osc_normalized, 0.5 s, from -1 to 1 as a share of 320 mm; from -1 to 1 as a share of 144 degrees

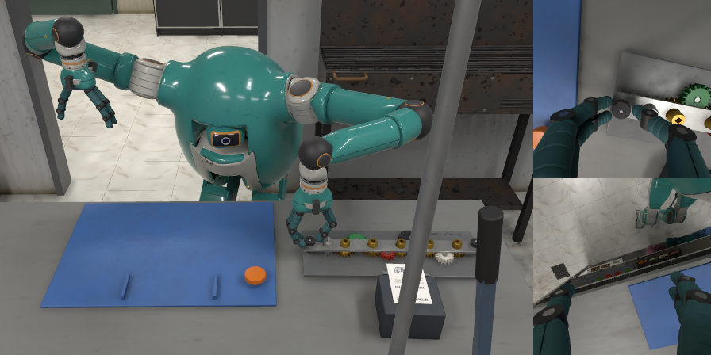R 301 -319 211, 0 0 -100, 0 100 0, 126, tips 0 -75 146, 12 74 147, -12 74 147. L 454 323 56, 0 0 -100, -38 93 0, 26, tips 0 22 146, 12 -21 146, -12 -21 147. Base. Camera 1439 471 902, -80 -21 -56, -25 97 0

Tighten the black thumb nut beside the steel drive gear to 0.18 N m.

[0.000, 0.000, 0.000, 0.000, 0.000, 0.000, -1.00, 0.000, 0.000, 0.000, 0.000, 0.000, 0.000, 0.000, 0.000, 0.000, 0.000, -0.001, -0.004, 0.001, 0.000, 0.009, 0.66, 0.000, -0.012, 0.000, 0.000, 0.011, 0.000, 0.000, 0.016, 0.000, 0.000, 0.000, 0.000]
